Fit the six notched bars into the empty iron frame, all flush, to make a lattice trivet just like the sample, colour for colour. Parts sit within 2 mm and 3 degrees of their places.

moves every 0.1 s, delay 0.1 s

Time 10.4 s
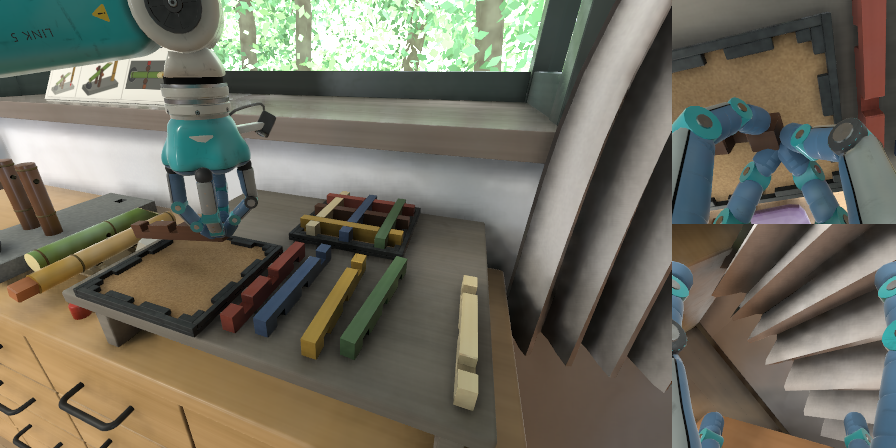C525 R589537297504560580600504492126t500427623i572500623m500572623r428500623e569555207 L464545329499600500595500530003t500507620i521500622m500491621r495500618e398498303

L478509496499487500500i499500500
L490506498500494500500
Lt500493496i487500494m500512493r509500495
L500499500t500485491i476500487m500522485r520500487
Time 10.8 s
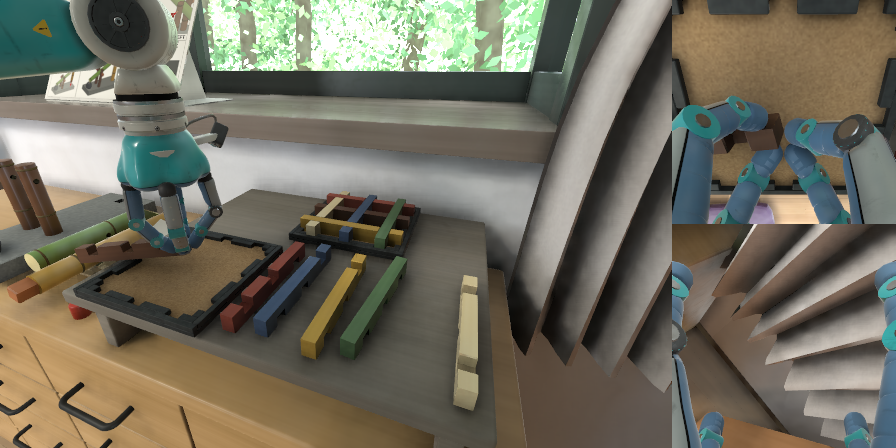C525 R589537297504560580600504492126t500427623i572500623m500572623r428500623e569555207 L458548328500600500591500541005t500509621i522500622m500490621r491500620e392499299

Lt500483489i472500483m500525481r523500483
Lt500489493i476500487m500520485r517500488
Lt500492496i482500492m500515490r512500493
hold
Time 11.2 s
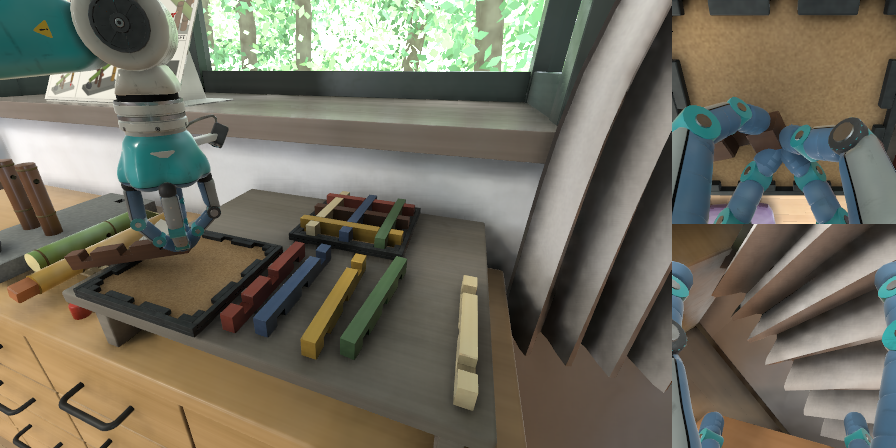C525 R589537297504560580600504492126t500427623i572500623m500572623r428500623e569555207 L458548328499600500591501541000t500506619i521500621m500492620r494500618e393499299

L501499500r513500492
Li482500491
L500498500
hold
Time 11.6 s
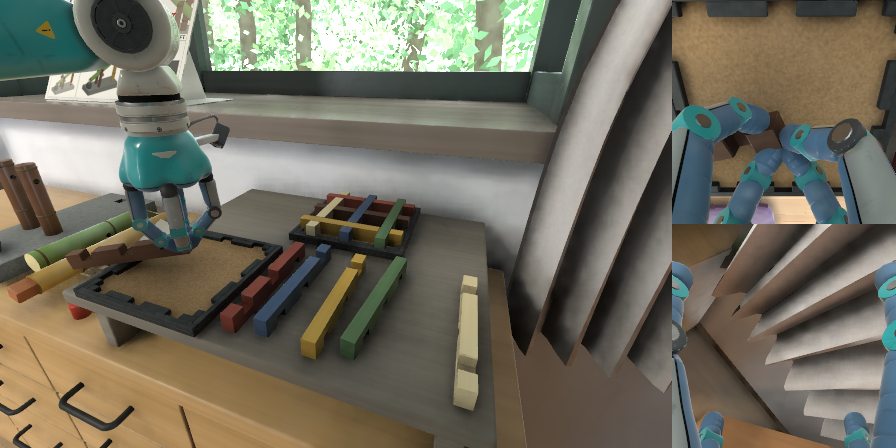C525 R589537297504560580600504492126t500427623i572500623m500572623r428500623e569555207 L459548328499600500591501541000t500506620i521500621m500492620r494500619e393499300

hold
L502499500500498500500
L506500501500496500500
L511500503500493500500
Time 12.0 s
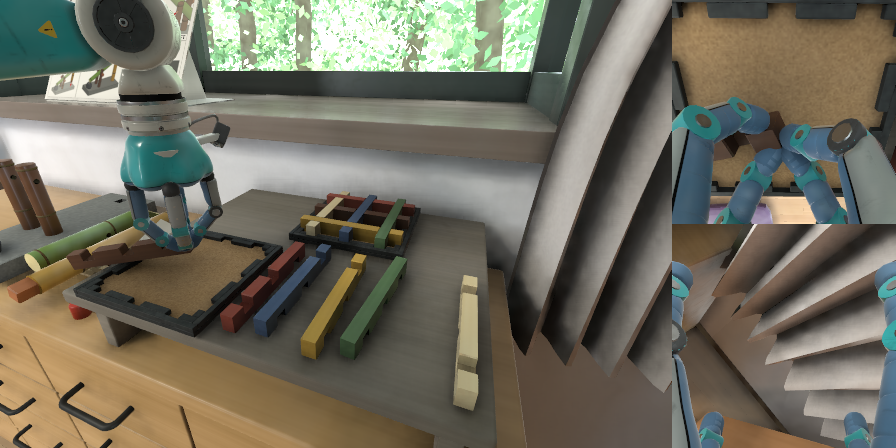C525 R589537297504560580600504492126t500427623i572500623m500572623r428500623e569555207 L460548328499600500590501544000t500506620i521500621m500492620r494500619e394499300

L514501504500490500500t500491494
L515501504500489500500
L516501504500489500500
L517501505500489500500
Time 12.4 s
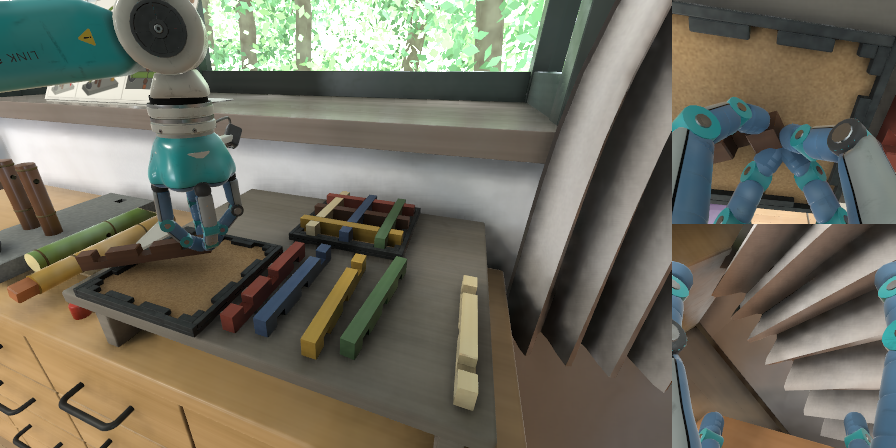C525 R589537297504560580600504492126t500427623i572500623m500572623r428500623e569555207 L467549331499600500582501557000t500506620i521500621m500492620r494500619e401502303

L516501505500489500500
L518500505500489499500t500491494i480500490m500517488r515500490
L516501504500489499500t500492495i482500491m500515490r513500492
L512501503500491500500
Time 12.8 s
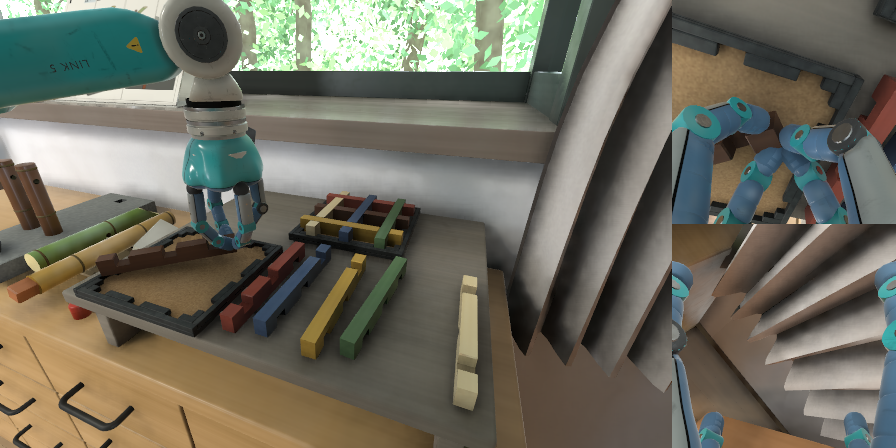C525 R589537297504560580600504492126t500427623i572500623m500572623r428500623e569555207 L474550333500600499571501571000t500506620i521500621m500493620r494500619e408504306

L507501502501494500500
L504503501r513500491
L501504500
L500502499
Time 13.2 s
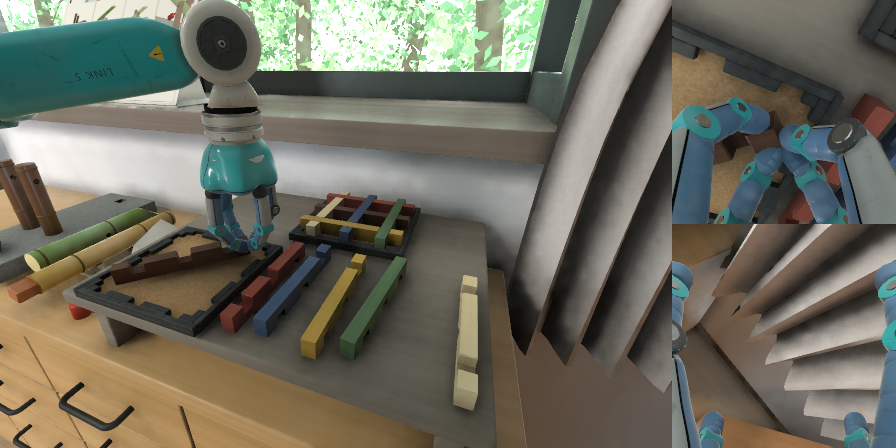C525 R589537297504560580600504492126t500427623i572500623m500572623r428500623e569555207 L476552334499600500567501574000t500506620i521500621m500493620r494500619e410505306

hold
hold
hold
L500500500t500489492i478500488m500518486r517500488
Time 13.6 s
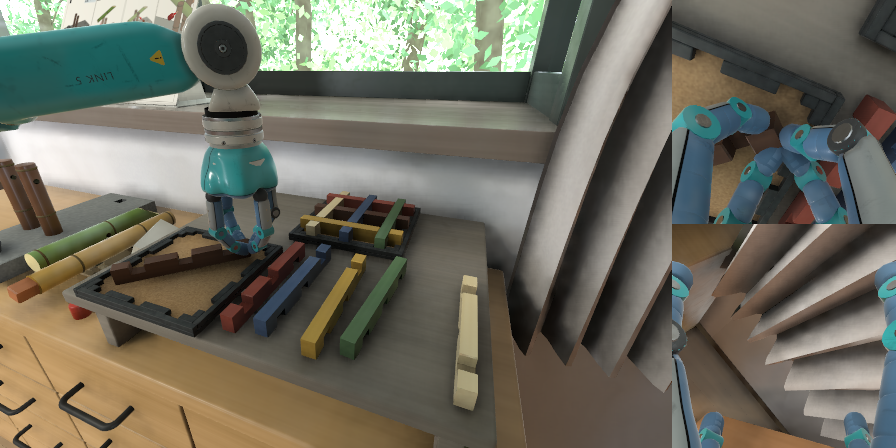C525 R589537297504560580600504492126t500427623i572500623m500572623r428500623e569555207 L476552334499600500567501574000t500506620i521500621m500493620r494500619e410505306

Lt500491494i482500491m500515490r513500491
Lt500497498i494500498m500505497r505500497
L500499499t500501500i501500500m500499500r499500500
Lt500502500i502500500m500498500r498500500
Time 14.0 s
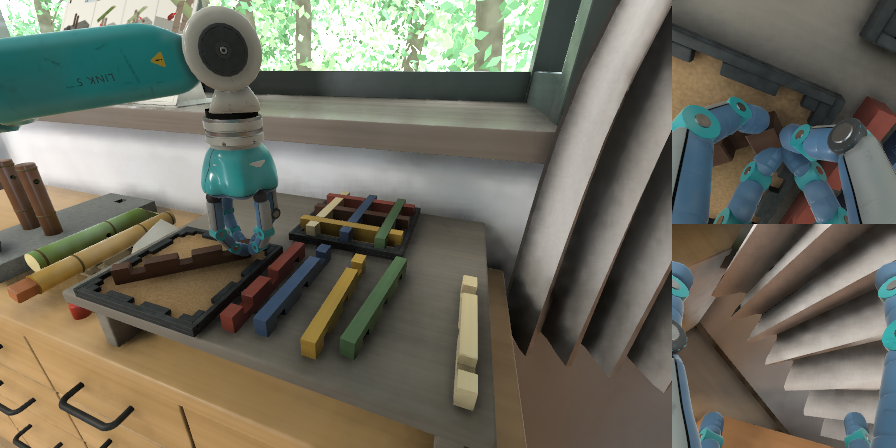C525 R589537297504560580600504492126t500427623i572500623m500572623r428500623e569555207 L476552334499600500567501574001t500507620i522500622m500492621r493500619e410505306

Lt500503500i503500500m500497500r497500500
Lt500504500i503500500m500496500r496500500
Lt500513501i510500500m500486501r488500502
Lt500513502i509500501m500486502r487500503
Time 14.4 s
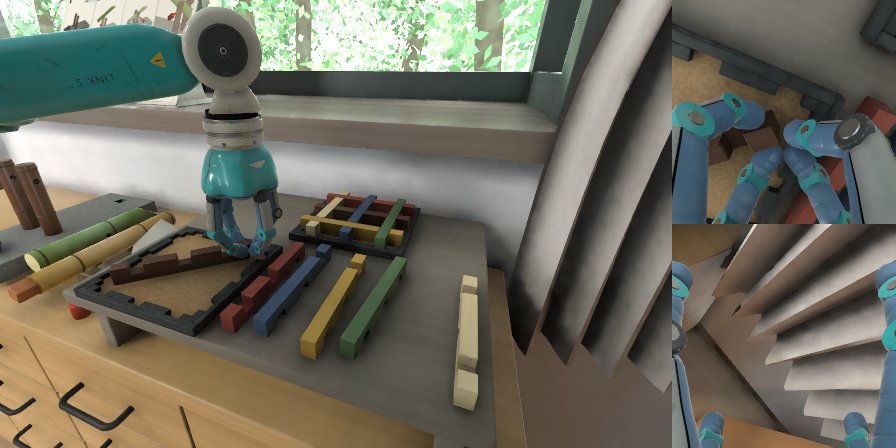C525 R589537297504560580600504492126t500427623i572500623m500572623r428500623e569555207 L476552334499600500567500574012t500512620i527500622m500487621r488500620e410505306

Lt500511502i506500501m500489502r488500503
Lt500506502i500500501
L499497500i496500500r496500501
L499488499i494500501
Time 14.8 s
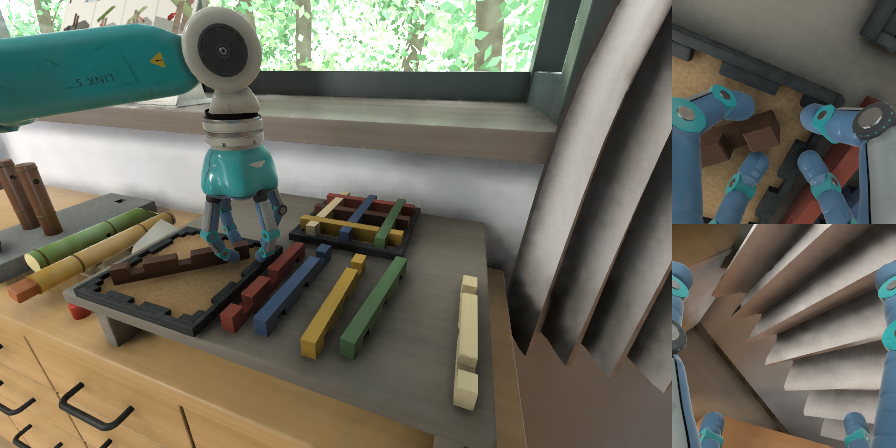C525 R589537297504560580600504492126t500427623i572500623m500572623r428500623e569555207 L476552334499600500567501574034t500524623i531500623m500476623r477500623e410505306

L498477499500499500500t500501500i493500500
L491474497500494500500i495500500r499500500e489482503
L480477494500489500500e479480499
L469483490499483500500e469486491
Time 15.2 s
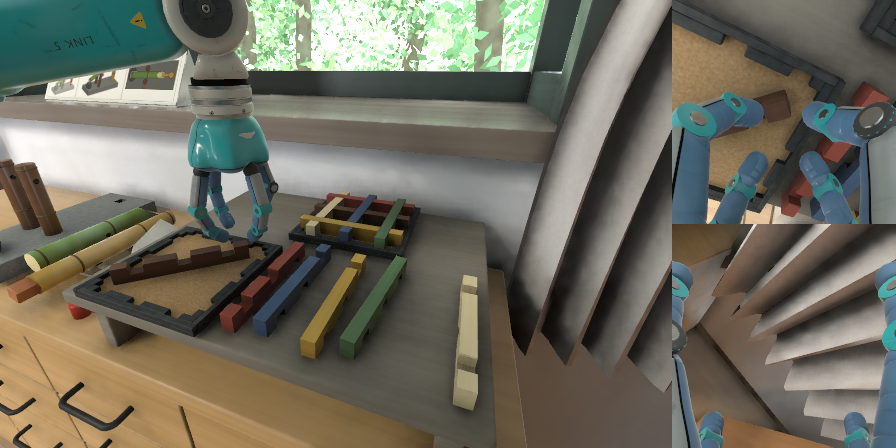C525 R589537297504560580600504492126t500427623i572500623m500572623r428500623e569555207 L471543333499600500560500580035t500525623i525500623m500476623r476500623e405498307

L462490488499479500500
L468494490500483500500
L480496494500489500500
L490497497500494500500
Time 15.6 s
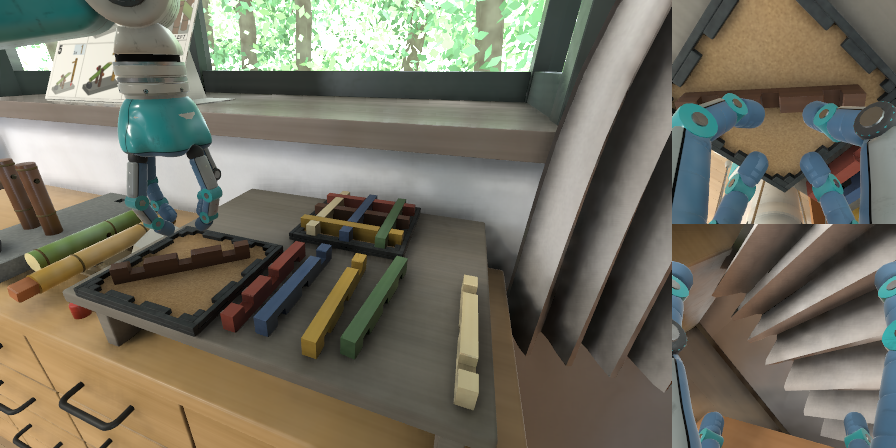C525 R590537297504560580600504492126t500427623i572500623m500572623r428500623e569555207 L459540329500600500539500592035t500525623i525500623m500476623r476500623e393495301

hold
hold
hold
L500509500
L500518500
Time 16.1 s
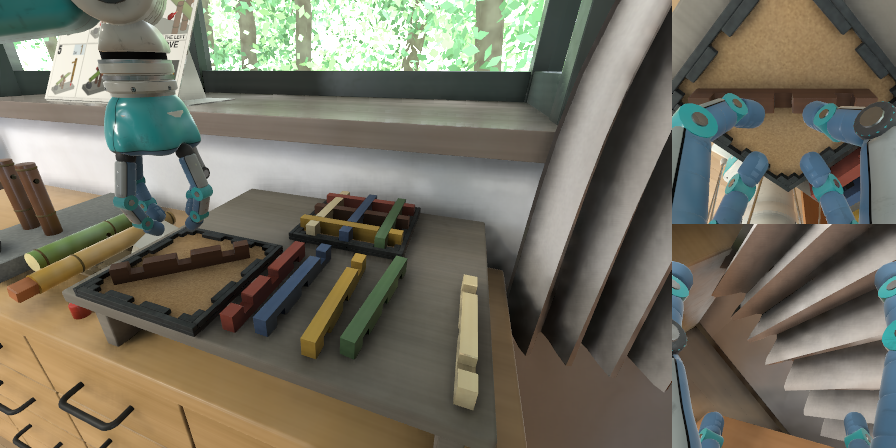C525 R589537297504560580600504492126t500427623i572500623m500572623r428500623e569555207 L458539328500600500537500593035t500525623i525500623m500476623r476500623e392495300

L500522500
L500521500
L500516500
L499511499t500496500i496500500m500503500r503500500
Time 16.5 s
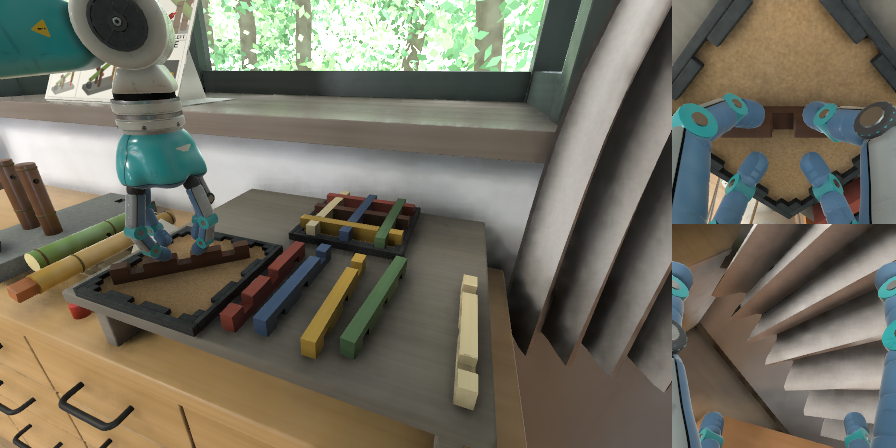C525 R589537297504560580600504492126t500427623i572500623m500572623r428500623e569555207 L458550328500600499537501593035t500525623i525500623m500476623r476500623e392500299

Lt500495500i495500500m500504500r504500500
L500500500i495500500
Lt500495500i495500500m500504500r504500500
Lt500495500i495500500m500504500r504500500
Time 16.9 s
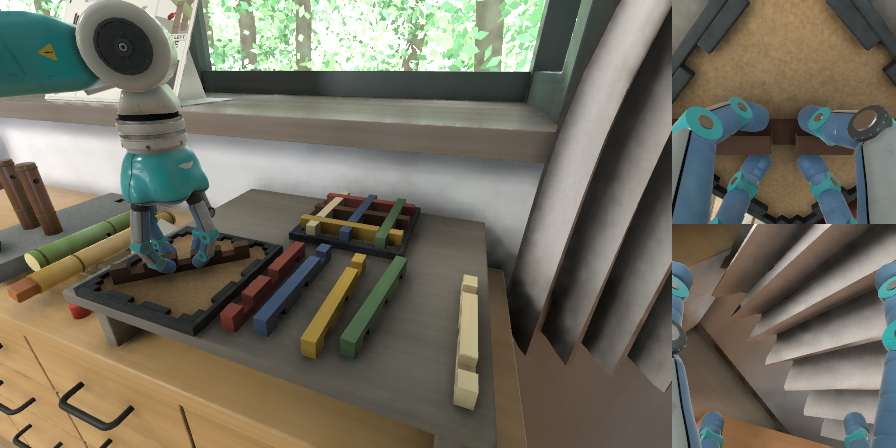C525 R589537297504560580600504492126t500427623i572500623m500572623r428500623e569555207 L457552329500600500537501593027t500520623i520500623m500479623r479500623e392501298

Li495500500m500504500r504500500
Li495500500m500504500r504500500
Li498500499m500501499r501500499
Lt500491496i487500493m500513494r513500494
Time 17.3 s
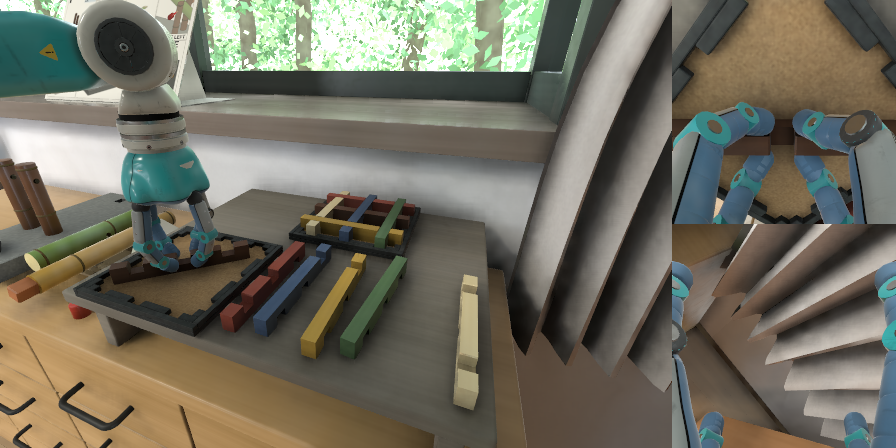C525 R589537297504560580600504492126t500427623i572500623m500572623r428500623e569555207 L457552329500600500537500593022t500517623i517500624m500482624r481500623e392501298

L500499499t500483490i476500485m500524486r524500486
L500497499t500478486i470500479m500530480r530500480
L500490499500502500500t500480487i472500481r528500481
L500484500500506500500t500481488
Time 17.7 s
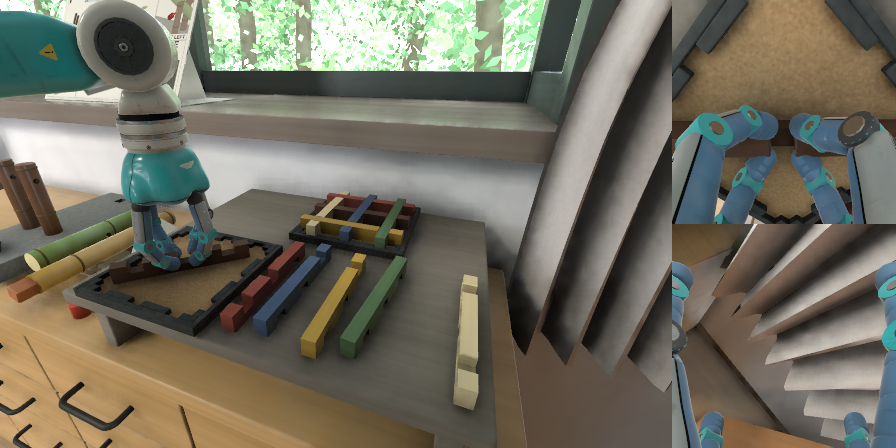C525 R589537297504560580600504492126t500427623i572500623m500572623r428500623e569555207 L457551328500600500537501593017t500514622i514500622m500484622r484500622e392500299

L501487499500516500500
L501494499500528500500i473500481
L502498499500538500500
L502499499500541501500
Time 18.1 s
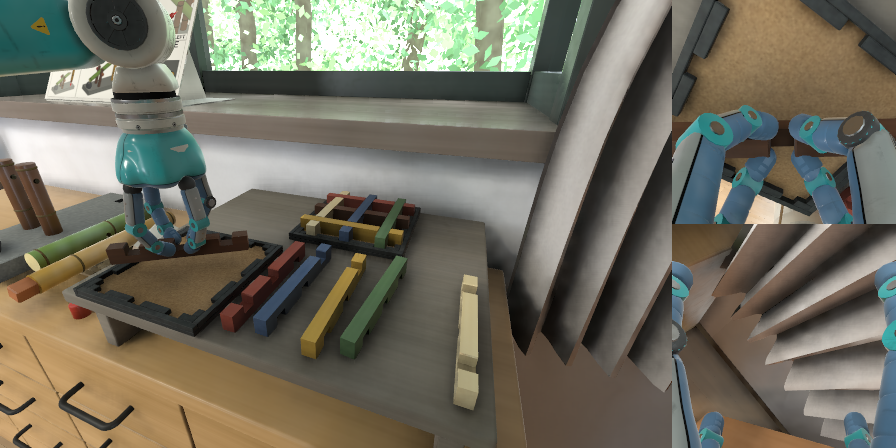C525 R589537297504560580600504492126t500427623i572500623m500572623r428500623e569555207 L458547328500600500565501576017t500514622i514500622m500484622r484500622e392497300

L501499499500533501500
L501499499500521500500
L500499499500510499500
hold
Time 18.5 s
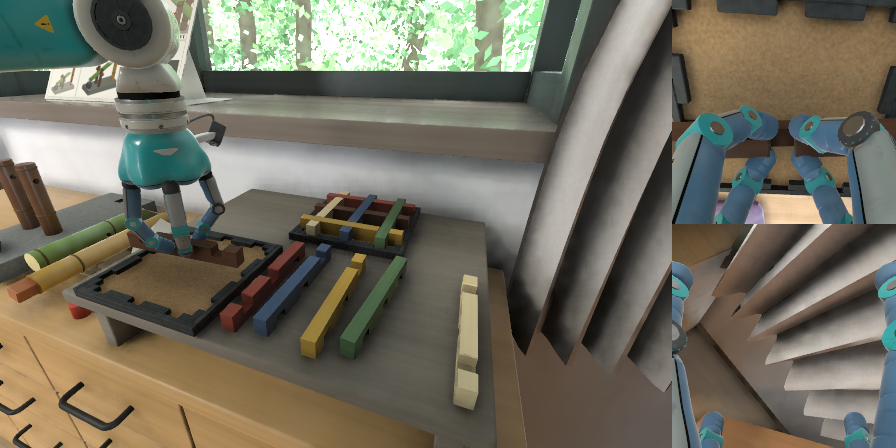C525 R589537297504560580600504492126t500427623i572500623m500572623r428500623e569555207 L459547328499600499591501542017t500514622i514500622m500484622r484500622e392496300

hold
L500498500500500500500
hold
L500499499
L501503499499501501500
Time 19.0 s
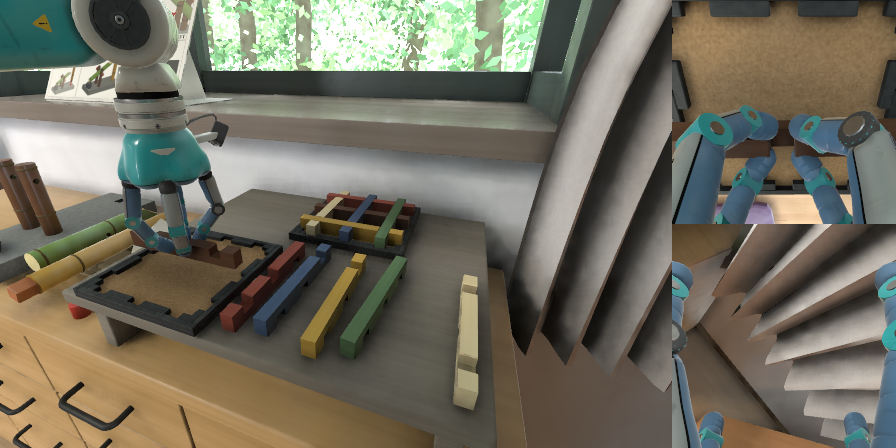C525 R589537297504560580600504492126t500427623i572500623m500572623r428500623e569555207 L459547328500600499591500541017t500514622i514500622m500484622r484500622e392496300

L502506500
L501507500499501500500
L500507499
L500506500
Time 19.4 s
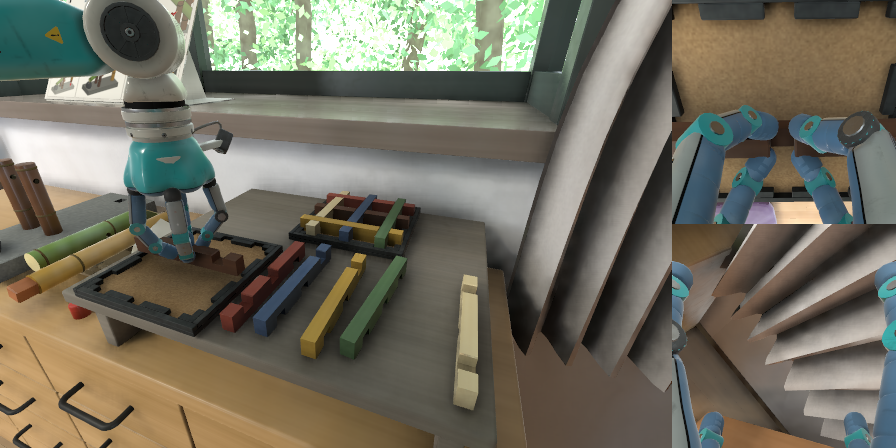C525 R589537297504560580600504492126t500427623i572500623m500572623r428500623e569555207 L459550328499600498592502540017t500514622i514500622m500484622r484500622e393497300

L501504500
L500502500
hold
hold
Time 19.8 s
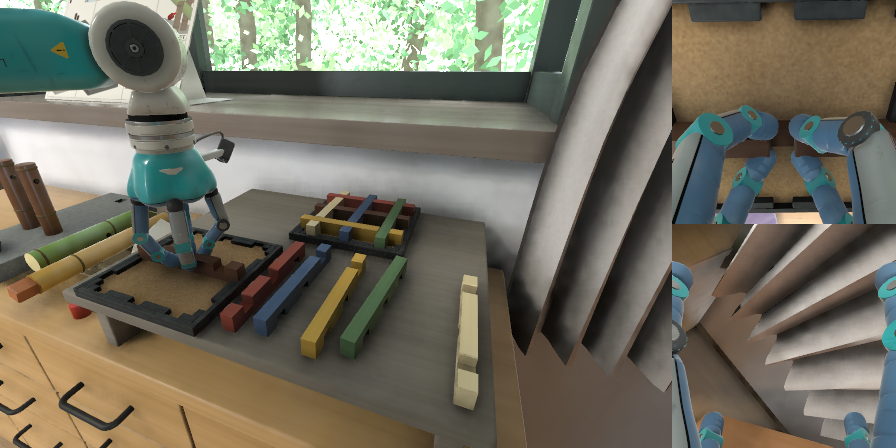C525 R589537297504560580600504492126t500427623i572500623m500572623r428500623e569555207 L459552328499600498592502540017t500514622i514500622m500484622r484500622e393498300

Lt500486492i479499487m500523486r522499487
Lt500495498i492500497m500508497r508500497
Lt500501500i501500500m500499500r499500500
Lt500502500i502500500m500498500r498500500
Lt500503500i503500500m500497500r497500500
Lt500504500i504500500m500496500r496500500
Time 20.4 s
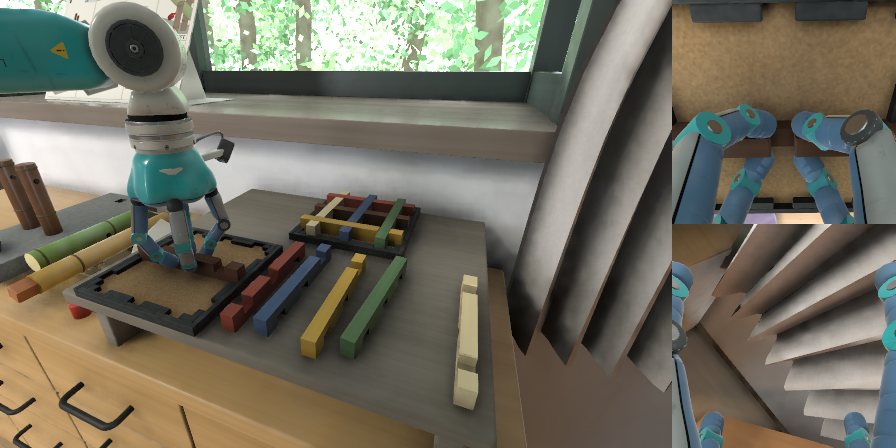C525 R589537297504560580600504492126t500427623i572500623m500572623r428500623e569555207 L459552328499600498592502540022t500517622i516500622m500481623r481500622e393498300

Lt500510500i511500500m500491500r491500500
Lt500509500m500491500r490500500
Li507500500m500495500r495500500
Lt500502501i503500501
